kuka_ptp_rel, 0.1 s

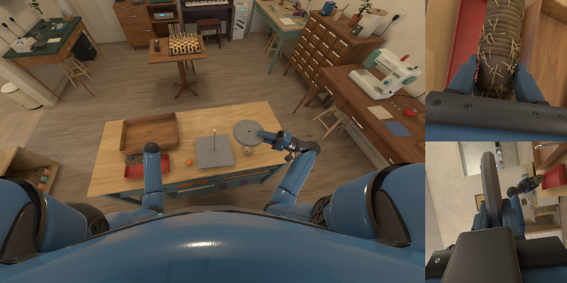R joints 38 2 105 95 -106 17, 450 -232 410, 36 93 0, 0 0 -100, 22. L joints 12 1 93 -30 -77 -84, 472 407 151, 17 53 -83, 94 17 30, 56. Torso joints 832. Base. Camera 98 -2 961, 51 -2 -86, -3 -100 0

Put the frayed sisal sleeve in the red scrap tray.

R: PTP_REL {A1 0.05, A2 -0.02, A3 0.02, A4 0.03, A5 -0.04, A6 0.00}
R: GRIP(0.3)
L: PTP_REL {A1 0.36, A2 0.55, A3 -2.08, A4 -1.20, A5 0.65, A6 -0.09}
L: GRIP(46.4)
